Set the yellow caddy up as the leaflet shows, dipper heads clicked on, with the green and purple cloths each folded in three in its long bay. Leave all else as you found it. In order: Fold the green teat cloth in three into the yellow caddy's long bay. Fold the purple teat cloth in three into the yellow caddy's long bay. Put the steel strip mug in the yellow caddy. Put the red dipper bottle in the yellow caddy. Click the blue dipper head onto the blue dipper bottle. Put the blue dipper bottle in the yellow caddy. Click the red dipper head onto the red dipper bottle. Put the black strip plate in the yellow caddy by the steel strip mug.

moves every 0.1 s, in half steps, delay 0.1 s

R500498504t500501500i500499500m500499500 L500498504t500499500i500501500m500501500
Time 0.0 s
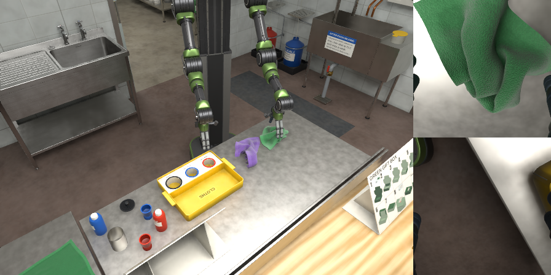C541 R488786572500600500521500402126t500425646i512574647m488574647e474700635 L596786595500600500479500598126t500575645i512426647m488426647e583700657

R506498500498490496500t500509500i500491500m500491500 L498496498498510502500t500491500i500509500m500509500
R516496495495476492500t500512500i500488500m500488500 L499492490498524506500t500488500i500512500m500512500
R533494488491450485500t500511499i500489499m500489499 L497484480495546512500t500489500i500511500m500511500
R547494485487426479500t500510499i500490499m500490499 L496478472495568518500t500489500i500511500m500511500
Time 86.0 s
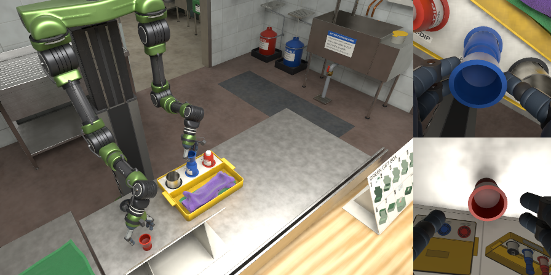C541 R424780415500600500562500579077t500452646i512547647m488547647e376715492 L472764514500600503460503408039t500526644i512470647m488470647e429727597

hold
R495500514500514500500t500504500i500496500m500496500 L500500500t500479493i500520495m500520495
R490502529498532498500t500511500i500488500m500488500 L500504500t500493498i500507499m500507499
R483502551493556492500t500511500 L500504500t500501500i500499500m500499500
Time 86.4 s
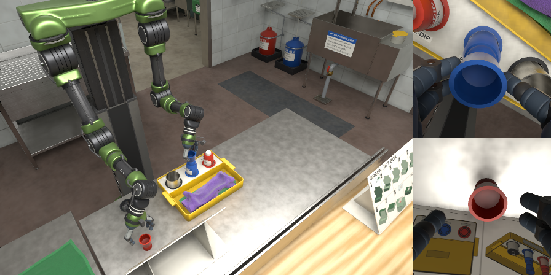C541 R424780415500600500563500577076t500453646i512546647m488546647e376715492 L472764514500600503460503408039t500526644i512470647m488470647e429727597

R478504569487574485500t500512500i500488500m500488500 Lt500502500i500498500m500498500
R473504580483588479500t500512500i500489500m500489500 Lt500502500i500497500m500497500
R472506586484592473500t500508498i500494499m500494499 Lt500503500i500496500m500496500
R470506586484594465500t500503500i500497500m500497500 Lt500514501i500489500m500489500
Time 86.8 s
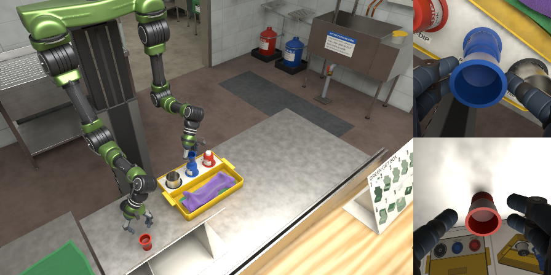C541 R421781425507599492588498548047t500468646i512532647m488532647e371719499 L473764514500600503460503408044t500529644i512468647m488467647e429727597

R470508586486594461500t500506499i500495499m500495499 Lt500518501i500489500m500489500
R470506586493594455500t500516496i500488497m500488497 Lt500512501
R470506586499592454500t500504499i500497499m500496499 L498496502
R470506586507592454500t500495501i500502501m500502501 L498478502
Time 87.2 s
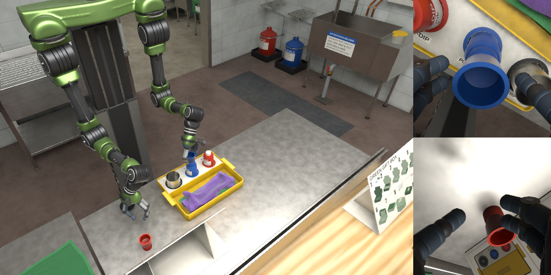C541 R417783440520595476598479496030t500477644i512524646m488524646e360725512 L473764514500600503460503408071t500545645i512457647m488457647e430727597

R470506586515590457500 L496454498
R470506588525590459500 L489422483498502500500
R472506588530590464500 L478400465498506500500
R472506586538592468500 L458408433498510500500
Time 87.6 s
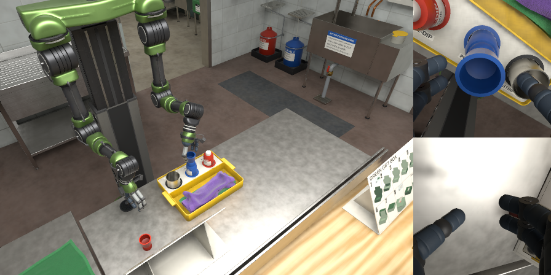C541 R412784454529590468573458446035t500473645i512526646m488526646e347727523 L472758513500600502460502408072t500546645i512456647m488456647e431727595

R474506587544592477500 L442430406500514500500
R475506585547590485500 L429462385500516502500
R475506583549590493500 L424482375500516502500
R477504583548590501500 L422492371498516502500
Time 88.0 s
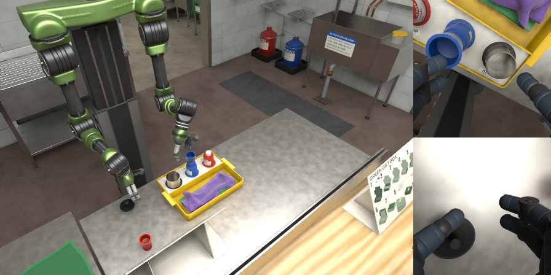C541 R408785469528593474526467410036t500473645i512526646m488526647e339727532 L464745499501600502454502411072t500546645i512456647m488456647e437726583

R477504583546592507500 L420498371498518500500
R477504585541594513500 L420504371496518500500
R477504583537594516500 L422514375496518502500
R477506583531594518500 L427538381496514502500
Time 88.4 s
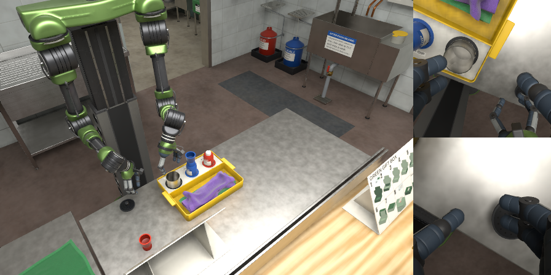C541 R404786483515598488474492404036t500473645i512526646m488526647e334726538 L450745477501600502445502417073t500546645i512456647m488456647e439723567

R477506579523590517500 L435564392498512502500
R480504567515576513500 L444594408
R485502551508556506500 L455614425
R492500532504534502500 L464626442496502500500
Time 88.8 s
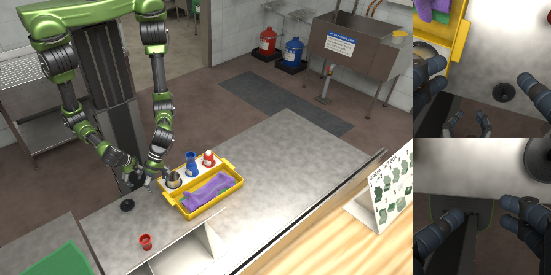C541 R400787496501600499430500429036t500473645i512526646m488526647e325723545 L438754457500600502439501421073t500546645i512456647m488456647e438718554

L471626452
R500500506 L478606463
L486580475
L493546486
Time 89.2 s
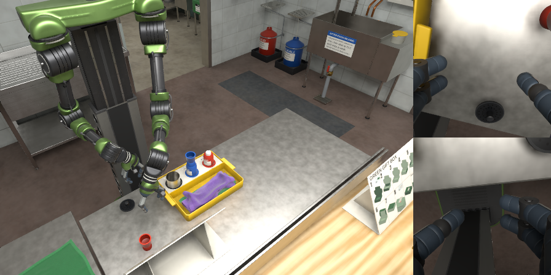C541 R399787500500600500420500440036t500473645i512526646m488526647e321722547 L432774448500600501438501422073t500546645i512456647m488456647e436715547

L498522498
hold
R500498504
hold
